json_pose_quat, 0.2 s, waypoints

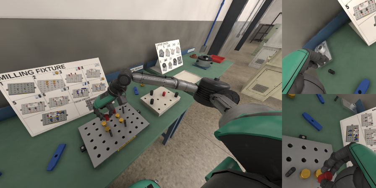R 431 -27 101, -1 0 -100, 25 97 -1, 10, tips 15 34 124, 25 57 125, 5 60 126, -10 43 56, -22 42 51. L 385 424 178, 1 -1 -100, -98 -17 -1, 96, tips 15 12 123, 21 -106 124, 4 -106 125, -13 -107 122, -28 -104 102. Base. Head -26 35. Camera 120 -39 476, 67 -36 -65, -44 -90 4
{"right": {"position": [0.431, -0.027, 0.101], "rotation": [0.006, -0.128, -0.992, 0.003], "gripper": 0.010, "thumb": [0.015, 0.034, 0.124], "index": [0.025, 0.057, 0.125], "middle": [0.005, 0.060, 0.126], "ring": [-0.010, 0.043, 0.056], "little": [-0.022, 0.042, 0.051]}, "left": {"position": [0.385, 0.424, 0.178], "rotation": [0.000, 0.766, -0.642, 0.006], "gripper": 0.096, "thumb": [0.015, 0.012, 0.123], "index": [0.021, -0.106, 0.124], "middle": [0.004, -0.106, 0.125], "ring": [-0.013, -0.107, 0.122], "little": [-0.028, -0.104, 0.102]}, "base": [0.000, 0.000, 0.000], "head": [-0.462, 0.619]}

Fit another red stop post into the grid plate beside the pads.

{"right": {"position": [0.433, 0.021, 0.094], "rotation": [0.004, -0.129, -0.992, 0.000], "gripper": 0.000, "thumb": [0.017, 0.055, 0.116], "index": [0.022, 0.047, 0.122], "middle": [0.005, 0.048, 0.120], "ring": [-0.010, 0.044, 0.055], "little": [-0.021, 0.041, 0.051]}, "left": {"rotation": [0.001, 0.766, -0.643, 0.006]}, "base": [0.000, 0.000, -0.001]}
